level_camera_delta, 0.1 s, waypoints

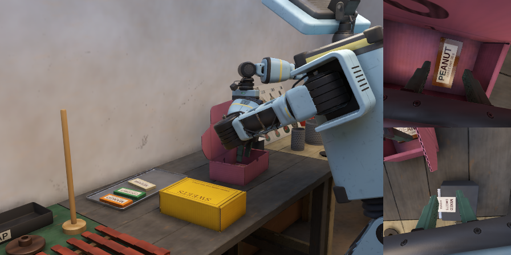R 228 390 1770, -5 99 -13, -84 3 54, 33. L 199 509 1577, -14 99 10, 55 0 84, 58. Base. Camera 572, 0 24 97, 100 2 0

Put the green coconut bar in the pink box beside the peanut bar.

R500500499500501499500 L486448476500500500500 B499500500
